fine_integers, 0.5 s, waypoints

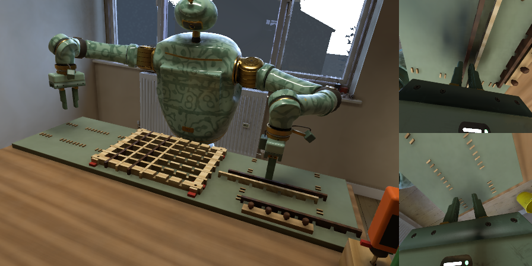R 480 -359 905, 0 0 -100, 93 -36 0, 30. L 490 405 835, 0 0 -100, 100 0 0, 14. Base. Camera 1196 416 1231, -87 -30 -39, -36 93 8
47996,-35906,90495,25861,17813,67,2983,49034,40453,83532,-22164,-22205,-10,1383,0,0,0

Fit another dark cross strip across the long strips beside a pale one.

48012,-35916,90474,25861,17813,65,2983,49065,40446,81200,-22171,-22195,2,1383,-5,8,2
